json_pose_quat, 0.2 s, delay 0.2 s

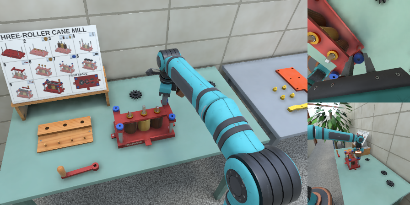R 634 -243 135, 0 0 -100, 63 -78 0, 29. Camera 127 289 869, 51 -47 -72, -65 -76 4
{"arm": {"position": [0.634, -0.243, 0.135], "rotation": [0.000, -0.943, -0.332, 0.000], "gripper": 0.029}}

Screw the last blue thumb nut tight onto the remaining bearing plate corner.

{"arm": {"position": [0.634, -0.243, 0.134], "rotation": [0.001, -0.928, -0.373, 0.000], "gripper": 0.022}}
